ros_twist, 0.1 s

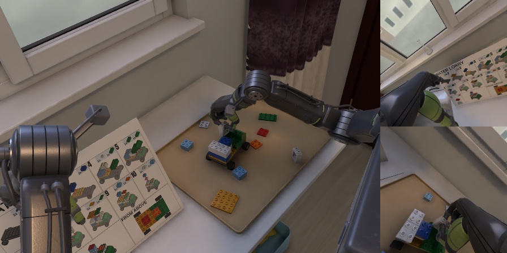R 508 -300 97, 0 1 -100, 99 -13 0, 2, tips 20 34 105, 18 58 108, 6 45 63, -10 43 56, -22 42 51. L 532 248 366, 0 0 -100, -100 0 0, 96, tips 15 12 123, 21 -106 124, 4 -106 125, -13 -107 122, -28 -104 102. Base. Camera 116 385 835, 45 -59 -67, -84 -53 -9

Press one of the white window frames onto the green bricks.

right_twist: {linear: {x: 0.004, y: 0.001, z: 0.002}, angular: {x: 0.00, y: 0.00, z: 0.04}}
right_gripper: {position: 0.000}
right_thumb: {thumb_x: 0.000, thumb_y: 0.000, thumb_z: 0.000}
right_index: {index_x: -0.003, index_y: -0.005, index_z: -0.016}
right_middle: {middle_x: 0.000, middle_y: 0.000, middle_z: 0.000}
right_ring: {ring_x: 0.000, ring_y: 0.000, ring_z: 0.000}
right_little: {little_x: 0.000, little_y: 0.000, little_z: 0.000}
left_twist: {linear: {x: 0.000, y: 0.000, z: 0.000}, angular: {x: 0.00, y: 0.00, z: 0.00}}
left_gripper: {position: 0.096}
left_thumb: {thumb_x: 0.000, thumb_y: 0.000, thumb_z: 0.000}
left_index: {index_x: 0.000, index_y: 0.000, index_z: 0.000}
left_middle: {middle_x: 0.000, middle_y: 0.000, middle_z: 0.000}
left_ring: {ring_x: 0.000, ring_y: 0.000, ring_z: 0.000}
left_little: {little_x: 0.000, little_y: 0.000, little_z: 0.000}
cmd_vel: {linear: {x: 0.000, y: 0.000}, angular: {z: 0.00}}
